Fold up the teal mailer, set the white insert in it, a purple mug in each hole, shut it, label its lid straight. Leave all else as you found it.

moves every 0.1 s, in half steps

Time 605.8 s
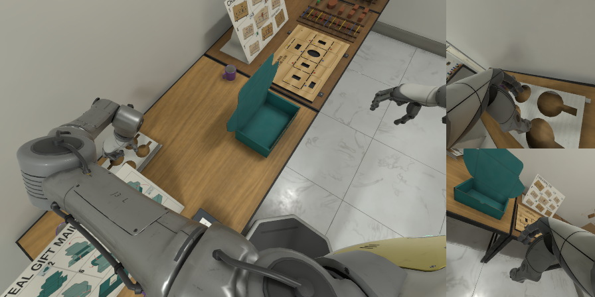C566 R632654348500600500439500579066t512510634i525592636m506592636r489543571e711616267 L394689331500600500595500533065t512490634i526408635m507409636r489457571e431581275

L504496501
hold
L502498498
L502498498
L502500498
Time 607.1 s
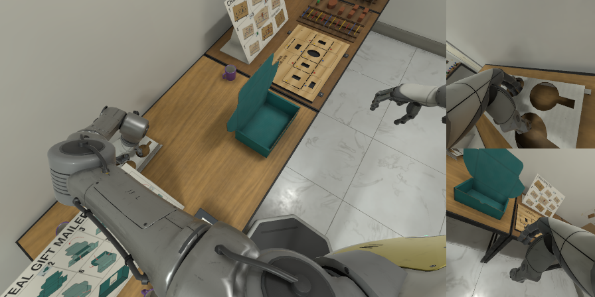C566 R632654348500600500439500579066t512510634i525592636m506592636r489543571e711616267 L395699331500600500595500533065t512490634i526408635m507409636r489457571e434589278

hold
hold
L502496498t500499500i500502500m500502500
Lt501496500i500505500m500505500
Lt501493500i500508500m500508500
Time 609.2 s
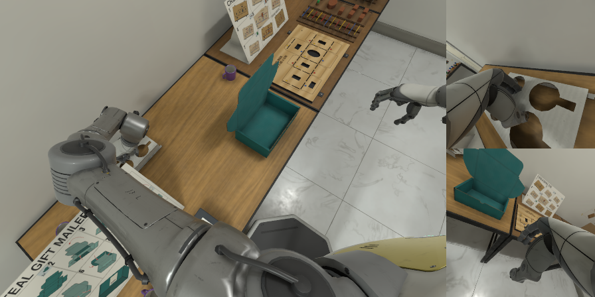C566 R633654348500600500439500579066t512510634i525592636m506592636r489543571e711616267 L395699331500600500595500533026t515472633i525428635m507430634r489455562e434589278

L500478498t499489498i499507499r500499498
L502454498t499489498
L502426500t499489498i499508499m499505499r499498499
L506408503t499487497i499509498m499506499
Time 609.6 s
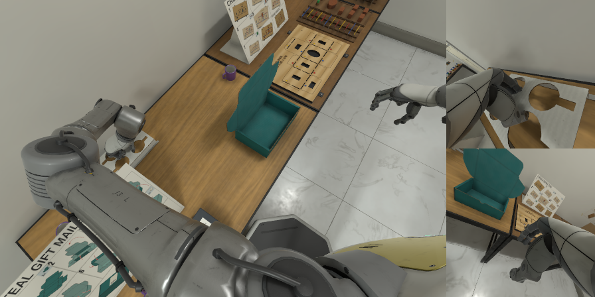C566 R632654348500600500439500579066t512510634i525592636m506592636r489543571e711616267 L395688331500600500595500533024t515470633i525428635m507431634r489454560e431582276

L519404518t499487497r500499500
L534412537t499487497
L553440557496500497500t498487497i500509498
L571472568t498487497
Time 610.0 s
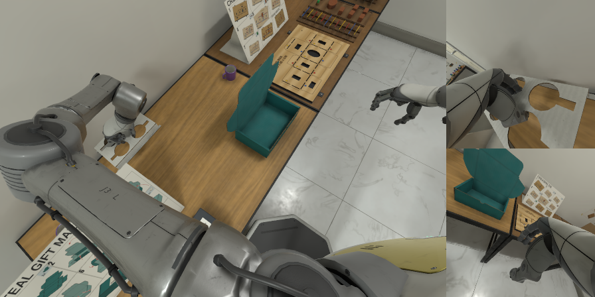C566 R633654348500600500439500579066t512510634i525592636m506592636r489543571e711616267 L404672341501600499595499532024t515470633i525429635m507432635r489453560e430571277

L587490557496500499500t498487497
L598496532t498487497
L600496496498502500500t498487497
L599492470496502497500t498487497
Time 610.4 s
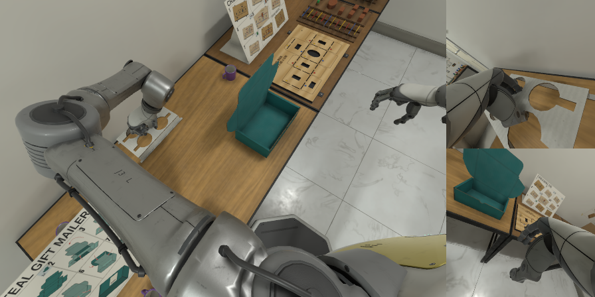C566 R633654348500600500439500579066t512510634i525592636m506592636r489543571e711616267 L424672345501600498595500532024t515470633i526429635m507432635r489453560e436572285

L595492451t498487497
L592492442496500497500t497487497
L591492440t497487497
L589492439496502497500t497487497
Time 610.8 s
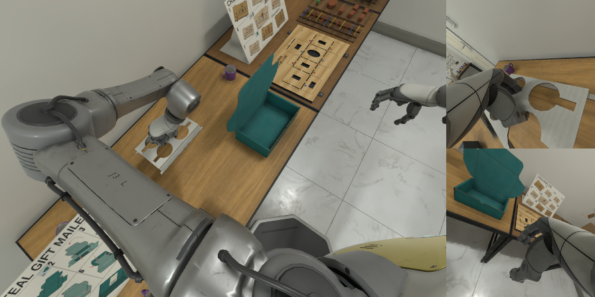C566 R633654348500600500439500579066t512510634i525592636m506592636r489543571e711616267 L445670334502600496595500531024t515470633i526429635m507432635r489453560e434569284

L589492437t497487497
L589492437496500497500t497487497
L589494437494500497500t497487497e516506521
L589494437t497487497
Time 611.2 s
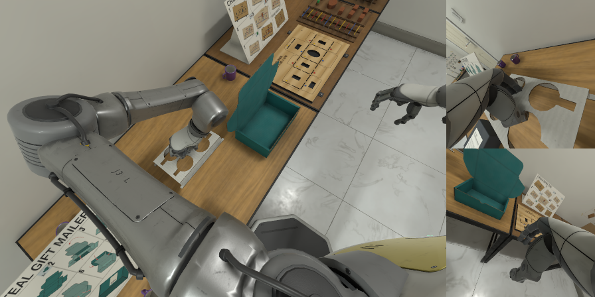C566 R633654348500600500439500579066t512510634i525592636m506592636r489543571e711616267 L465668320502600495595499530024t515470633i526429635m507432635r489453560e436569285

L589492437496500499500t496487497
L589492437496500499500t496487497
L591494438494500497500t496487497m500504498
L591494438t496487497
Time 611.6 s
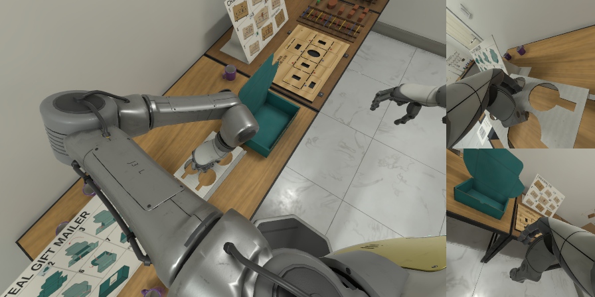C566 R633654348500600500439500579066t512510634i525592636m506592636r489543571e711616267 L484667307503600493595499530024t515470633i526429635m507432634r489453560e440573291

L595494447496500497500t496487497
L599494459496502497500t496487497e569520564
L602496486494502497500t496487497e587502577
L601496517t495487497m499504499e596492577
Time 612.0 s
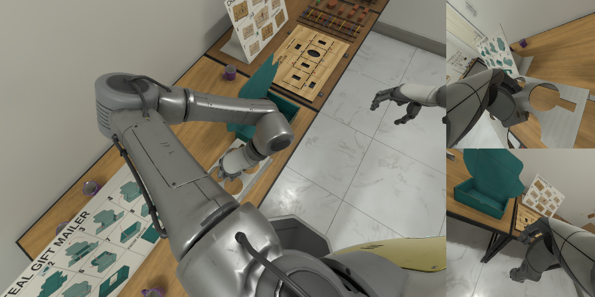C566 R633654348500600500439500579066t512510634i525592636m506592636r489543571e711616267 L506666302504599491596499529024t515470633i526429635m507432634r489453560e454578304

L591498547496500499500t495487497
L579498570496500497500t495487497
L571498578496500497500t495487497
L566500582498502498500t495487497e573494536
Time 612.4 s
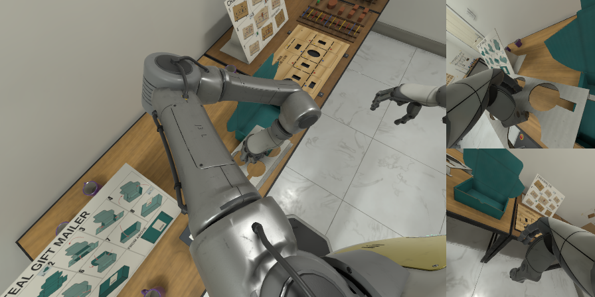C566 R633654348500600500439500579066t512510634i525592636m506592636r489543571e711616267 L523666317504599487596500529024t515470633i526429635m507431634r489453560e472578316

L564502583498502498500t495487497e582478538
L565500585t495487497
L565498585501502496500t495487497
L563498585501502496500t495487497
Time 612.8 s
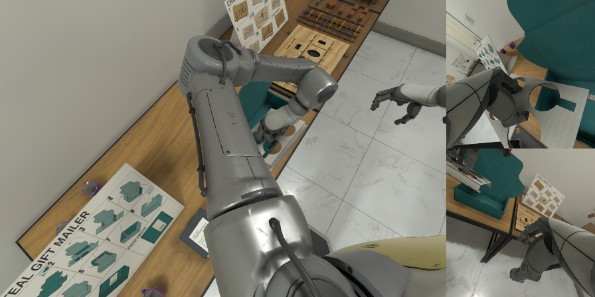C566 R633654348500600500439500579066t512510634i525592636m506592636r489543571e711616267 L538666336505599485596499528024t515470633i526429635m507431634r489453560e490576323

L560500584t494487497
L554502583500500498500t494487497
L529506583t494487497
L502510578502502498500t494487497
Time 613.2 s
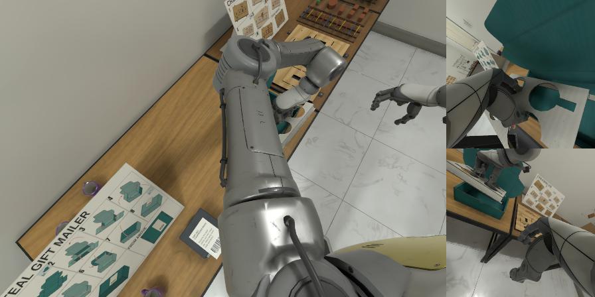C566 R633654348500600500439500579066t512510634i525592636m506592636r489543571e711616267 L547667355505598483596499528024t515470633i526429635m507431634r489453560e507579325

L478512561t494487497
L466512542t494487496
L471506523t494487496
Lt493488497
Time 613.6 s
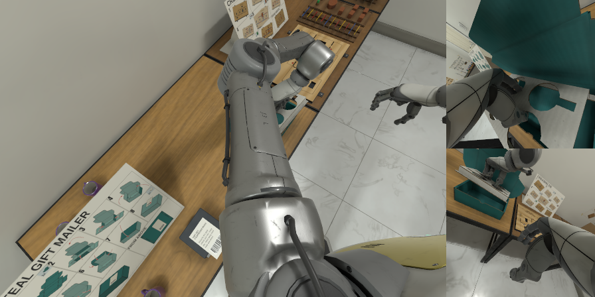C566 R633654348500600500439500579066t512510634i525592636m506592636r489543571e711617267 L542669363506599484596499527023t515470633i526429635m507431634r489453560e510581325

Lt493488497
Lt493488497
Lt493488497
Lt493488497
L496500497t493488497
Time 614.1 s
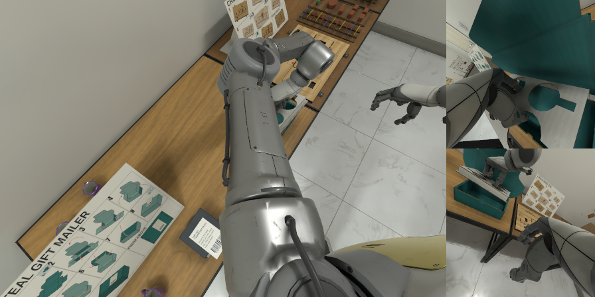C566 R633654348500600500439500579066t512510634i525592636m506592636r489543571e711616267 L542669363506599485596499527023t515470633i526429635m507431634r489453560e510580325

L494500497t493488497
Lt493488497
Lt493488497
L499498496t493488497
Lt493488497m500503499
L496502499502498502500t493488497
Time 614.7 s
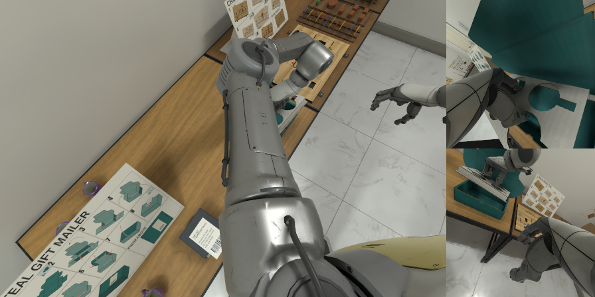C566 R633654348500600500439500579066t512510634i525592636m506592636r489543571e711617267 L542669363505599485596499527023t515470633i526429635m507431634r489453560e509580325

L493518503502494511500t493488497
L491532504503492519500t493488497
L491536506505494519500t493488497
L493534507506496513500t493488497
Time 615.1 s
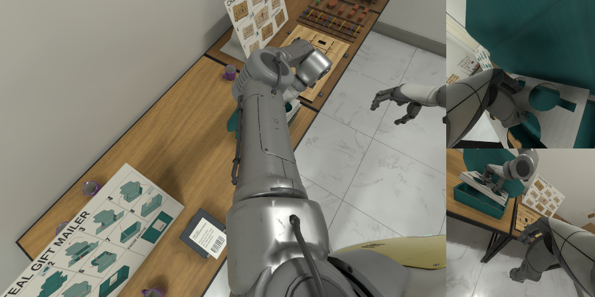C566 R633654348500600500439500579066t512510634i525592636m506592636r489543571e711617267 L540676365494599487594510532023t515470633i526429635m507431634r489453560e517586324

L494534509503498507500t493488497
L495534507t493488497
L497532504502500500500t493488497
L498532502t493488497
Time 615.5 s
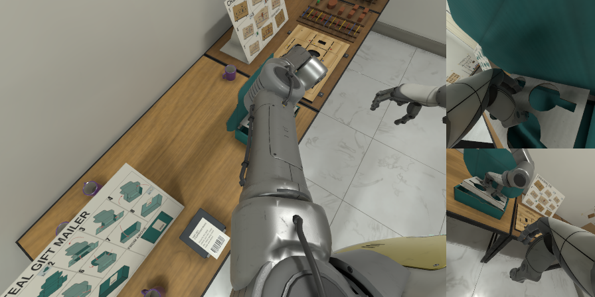C566 R633654348500600500439500579066t512510634i525592636m506592636r489543571e711617267 L539684367493599487594511533023t515470633i526429635m507431634r489453560e524593322

L498532498504500501500t493488497
L499530496506500501500t493488497
L499528494507502503500t493488497
L499526494511502504500t493488497
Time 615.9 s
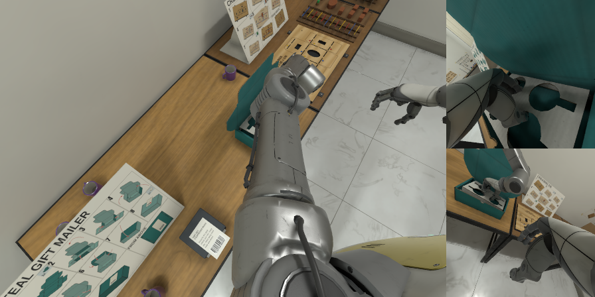C566 R633654348500600500439500579066t512510634i525592636m506592636r489543571e711617267 L539691367491599491594512533023t515470633i526429635m507431634r489453560e528598319

L501526492513500505500t493488497
L500524490513500505500t493488497
L500522490513500505500t493488497
L499522494511500504500t493488497
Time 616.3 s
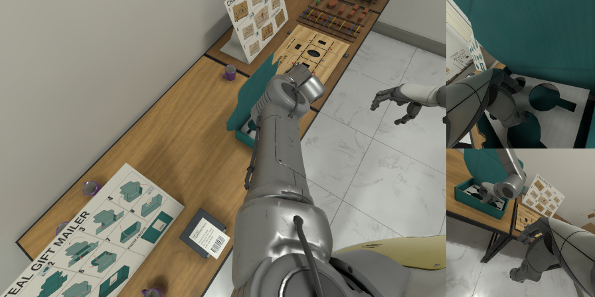C566 R633654348500600500439500579066t512510634i525592636m506592636r489543571e711617267 L539697366487599501593512534023t515470633i526429635m507431634r489453560e529601318

L499520494t493488497
L499514494502500500500t493488497
L499506496502500500500t493488497
Lt493489497
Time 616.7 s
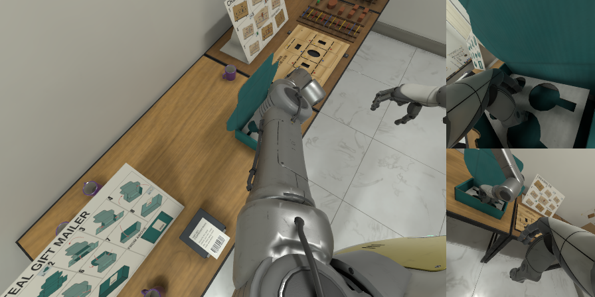C566 R633654348500600500439500579066t512510634i525592636m506592636r489543571e711617267 L540700366486599503593512534023t515469632i526429635m507431634r489453560e531603317

Lt493490498
Lt493490498
L498498498t493490498
Lt493490498
Lt493489498
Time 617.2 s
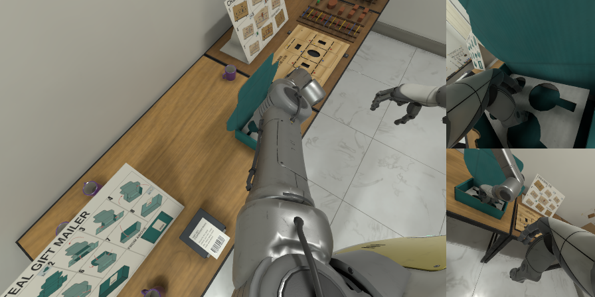C566 R633654348500600500439500579066t512510634i525592636m506592636r489543571e711617267 L540700366486599503593512534023t515469633i526429635m507431634r489453560e531603317

Lt493489498
Lt493489497
L498498498t493489497
Lt493489497
Lt493489498
Lt493489498
Lt493489498
Lt493489497
Lt493489497
Lt494490498m499503500
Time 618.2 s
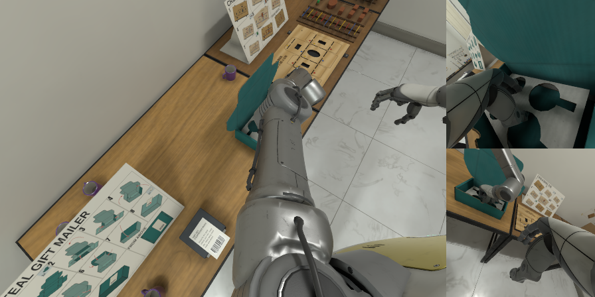C566 R633654348500600500439500579066t512510634i525592636m506592636r489543571e711617267 L540699366486599503593512534023t515470633i526429635m507431634r489453560e531603317

Lt497495499i500504499m500502500
Lt500501500i500500501m500500499
Li500499500m500500499
Lt500501500m500499499
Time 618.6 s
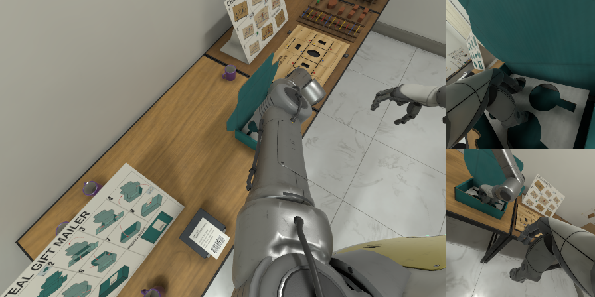C566 R633654348500600500439500579066t512510634i525592636m506592636r489543571e711617267 L540699366486599503593512534026t515471633i526427636m508430634r489453560e531603317

Lt500501500i500500499m500499500
Lt500502500m500498500
Lt499506501i500495500m500494501r500501501
Lt498513501i500489500m499486501r500502505
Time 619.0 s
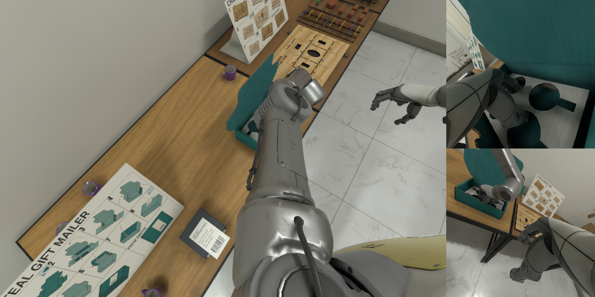C566 R633654348500600500439500579066t512510634i525592636m506592636r489543571e711617267 L540699366486599503593512534029t515472633i526425635m508427635r489453560e531603317

Lt497520501i499486500m499485500r500503507
Lt496524500i499489500m499488500r500502507
Lt496522500i500495500r500501506
Lt497518499m500498500
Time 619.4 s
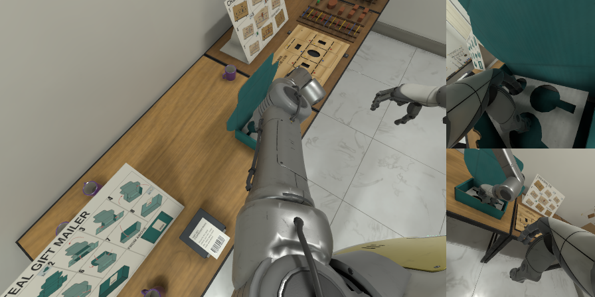C566 R633654348500600500439500579066t512510634i525592636m506592636r489543571e711617267 L539699366486599503593512534062t512489633i525410635m507411635r489456569e530603317

Lt498514499
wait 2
Lt499507500
Lt499506500
Lt499505500
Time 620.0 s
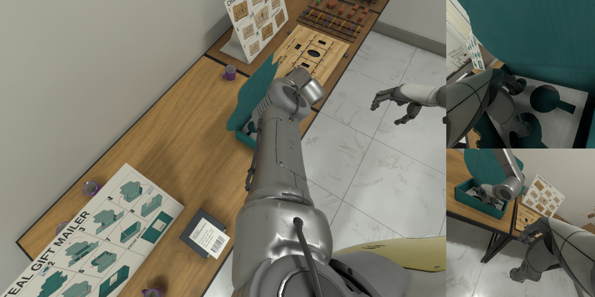C566 R633654348500600500439500579066t512510634i525592636m506592636r489543571e711617267 L540699366487599503593511534067t511494634i526410635m507410635r489456571e530602317

Lt499505500
Lt499504500
Lt499503500
Lt500503500
Lt500502500
hold
Lt500501500
hold
Lt500501500
Lt500501500
Lt500499500
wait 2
Lt500499500
Lt500498500
hold
L497490493
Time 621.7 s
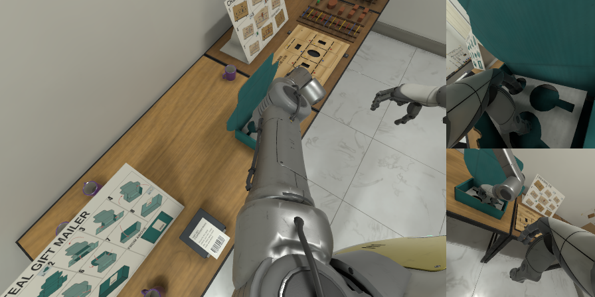C566 R633654348500600500439500579066t512510634i525592636m506592636r489543571e711617267 L540699366487599503593511534064t512491634i526410635m507410635r489456571e530602317

L495470493t500497500
L497444495
L496422497t500498500
L498412487500494500500
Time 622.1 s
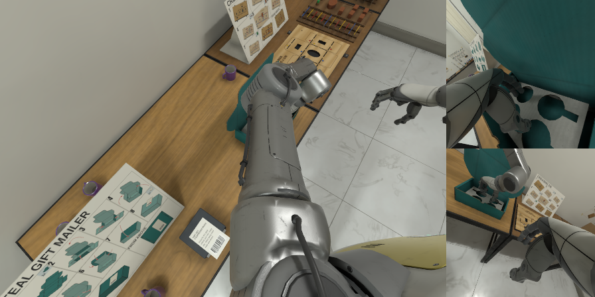C566 R633654348500600500439500579066t512510634i525592636m506592636r489543571e711617267 L540686365486599504593511535062t512489634i526410635m507410635r489456571e523593322

L503412474498486500500
L506430458496476499500
L509456443496468497500
L512476435496462497500
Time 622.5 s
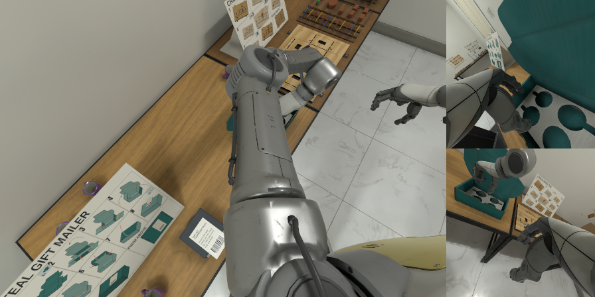C566 R633654348500600500439500579066t512510634i525592636m506592636r489543571e711617267 L542673355488599501585510552062t512488634i526410635m507410635r489456571e514584325

L510484433496460497500
L510486433496460497500e476498500
L510486433496462497500e476496500
L510486433496462497500
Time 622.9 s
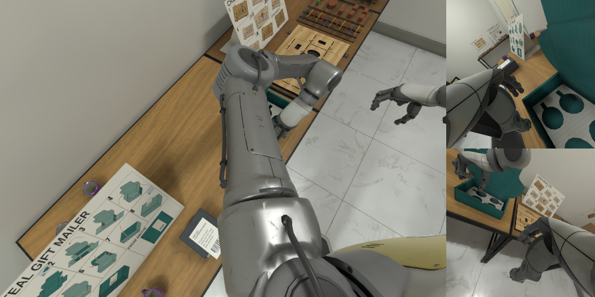C566 R633654348500600500439500579066t512510634i525592636m506592636r489543571e711616267 L545670341490599497567509574062t512488634i526410635m507410635r489456571e507583324

L511486431496460497500
L509486432496460497500
L510486433496460497500
L510486433497460495500
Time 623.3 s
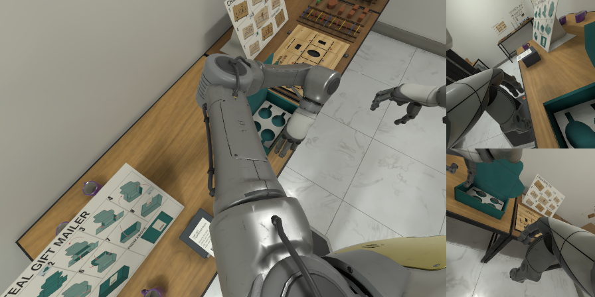C566 R633654348500600500439500579066t512510634i525592636m506592636r489543571e711616267 L548667327493600493543509590062t512488634i526410635m507410635r489456571e497586323

L510486433497462495500
L509488432499462496500
L508486434499460496500
L503486440497460495500
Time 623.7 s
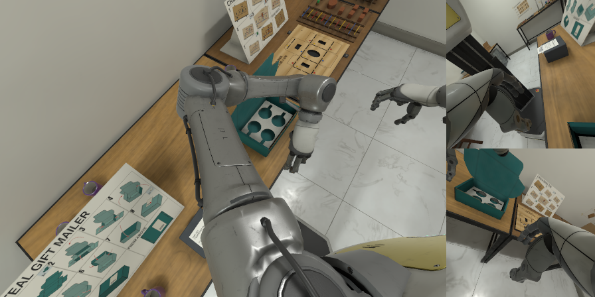C566 R633654348500600500439500579066t512510634i525592636m506592636r489543571e711616267 L550665313498600492515508598062t512488634i526410635m507410635r489456571e486589319

L495488448499462496500e440526471
L486490457498462498500
L476492465499460496500
L468494474499460496500
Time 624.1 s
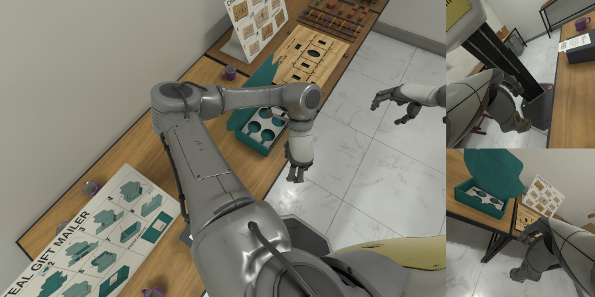C566 R633654348500600500439500579066t512510634i525592636m506592636r489543571e711616267 L547663304502600492486508599062t512488634i526410635m507410635r489456571e472592312

L463494483499462496500
L455494492501462496500
L445496498500462498500
L438498505500462498500
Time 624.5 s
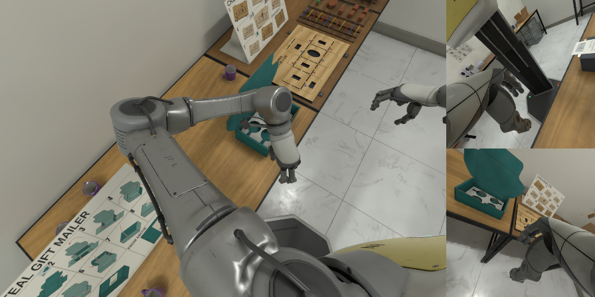C566 R633654348500600500439500579066t512510634i525592636m506592636r489543571e711616267 L537662303506600494459508591062t512488634i526410635m507410635r489456571e455591301

L435498510503462496500
L433498512503462496500
L433498512502462498500
L432498514502462498500
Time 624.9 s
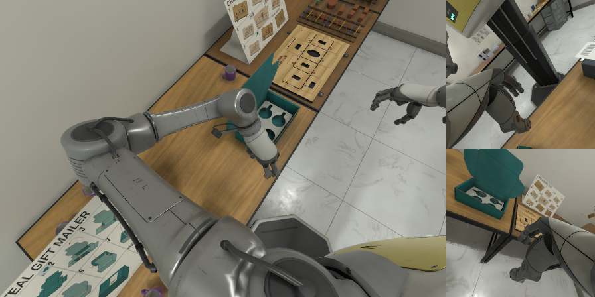C566 R633654348500600500439500579066t512510634i525592636m506592636r489543571e711616267 L523662306509600498434507575062t512488634i526410635m507410635r489456571e440588286

L432498514502464498500
L432500514502464498500
L435500512502462498500
L435498512504462501500
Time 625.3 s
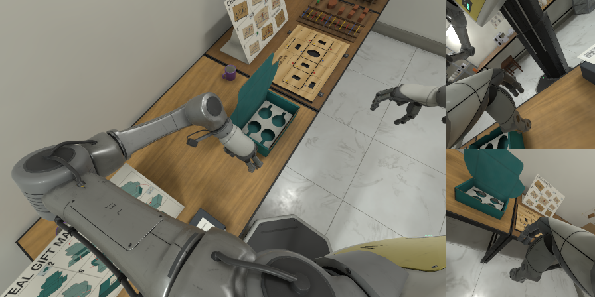C566 R633654348500600500439500579066t512510634i525592636m506592636r489543571e711616267 L508661310510599502416507553062t512488634i526410635m507410635r489456571e429584271

L435498512504462501500
L434498514504462499500
L434498514502462498500
L435498512502462500500
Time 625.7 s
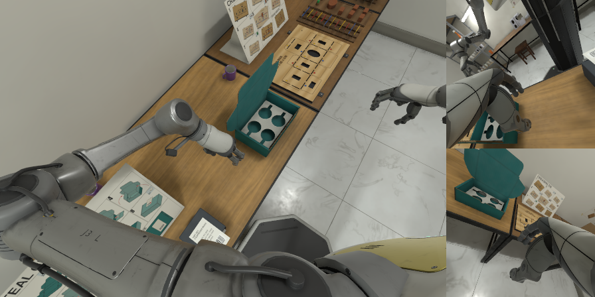C566 R633654348500600500439500579066t512510634i525592636m506592636r489543571e711616267 L493661313509599507404507527062t512488634i526410635m507410635r489456571e423579258

L435498510504464501500
L435498510504464501500
L435498510504462501500
L435500510504462501500
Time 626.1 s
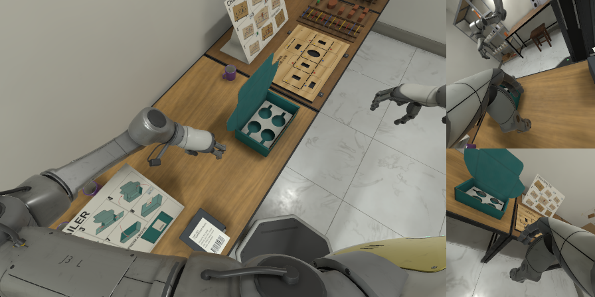C566 R633654348500600500439500579066t512510634i525592636m506592636r489543571e711616267 L479661316506599511400506499062t512488634i526410635m507410635r489456571e420574247

L435500510504462503500
L435500510504462503500
L435498508504462503500
L435498508504462503500
